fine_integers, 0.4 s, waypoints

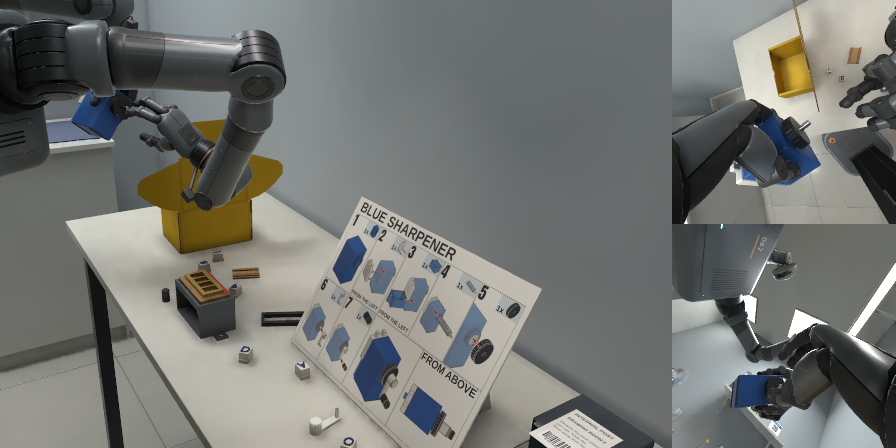R 411 -37 339, 2 100 -1, -35 2 94, 45, tips 17 16 124, 26 78 125, 6 77 125, -13 40 67. L 431 83 355, -63 10 -77, -77 0 64, 51, tips 17 -15 124, 27 -82 125, 6 -83 125, -16 -83 121. Base. Camera -532 -1047 661, 81 46 -37, 50 -86 3
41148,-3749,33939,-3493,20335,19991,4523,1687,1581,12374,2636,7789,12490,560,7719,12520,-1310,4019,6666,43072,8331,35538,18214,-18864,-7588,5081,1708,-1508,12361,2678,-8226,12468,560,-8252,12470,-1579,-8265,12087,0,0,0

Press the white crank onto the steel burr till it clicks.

36575,-13519,29564,-7558,21055,16128,4006,1690,1829,12374,2635,7479,12491,560,7484,12477,-1327,4017,6679,43038,8295,35667,18235,-18879,-7589,3637,2442,-6909,9956,2475,-4794,11566,460,-6168,11884,-1980,-7479,11983,0,0,1
